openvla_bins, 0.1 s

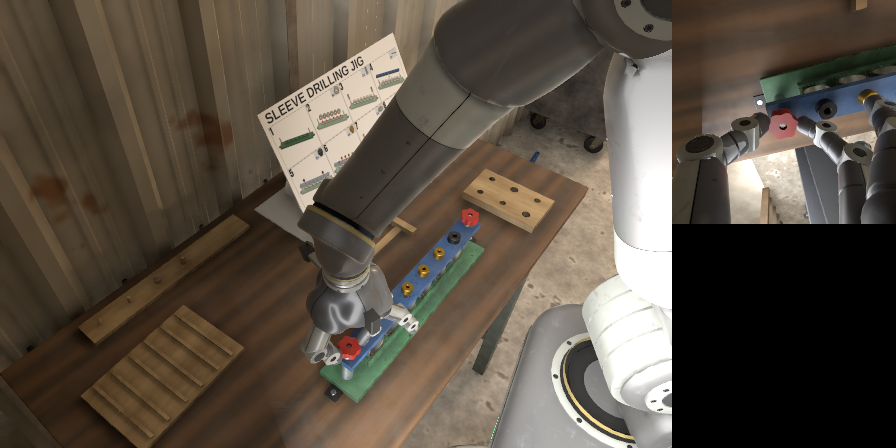R 20 182 810, 4 67 74, 82 -44 35, 28, tips 0 -28 176, 30 95 176, 0 24 178, -30 99 175. Base. Camera 816, 2 -70 -72

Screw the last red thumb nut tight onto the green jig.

128 128 128 128 158 159 22 128 128 128 128 128 128 128 128 128 128 128 128 128 128 128
